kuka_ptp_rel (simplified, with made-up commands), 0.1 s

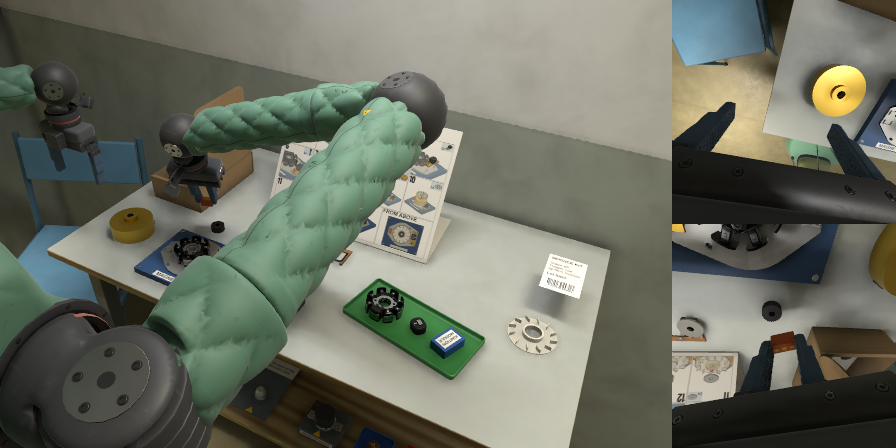R joints 104 12 -110 106 -103 65 81, 711 176 97, 33 10 -94, -29 96 -1, 27. L joints 91 78 -90 124 91 -91 46, 603 436 150, 0 0 -100, 0 -100 0, 110. Torso joints 601. Base. Camera -133 -546 818, 73 34 -59, 43 -90 2

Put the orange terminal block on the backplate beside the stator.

R: PTP_REL {A1 -0.36, A2 1.02, A3 0.34, A4 1.74, A5 1.06, A6 -2.88, A7 -11.18}
R: GRIP(0.0)
L: PTP_REL {A1 -0.10, A2 0.00, A3 -0.07, A4 -0.03, A5 -0.09, A6 0.12, A7 -0.03}
SET_torso({t1 1.2})
